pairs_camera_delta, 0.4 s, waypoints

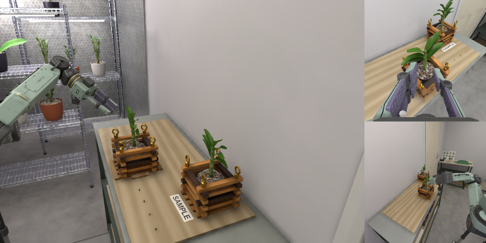R -287 -50 1015, 77 64 6, -26 39 -89, 32. Base. Camera 1454, 2 -91 -41

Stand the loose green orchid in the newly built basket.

done
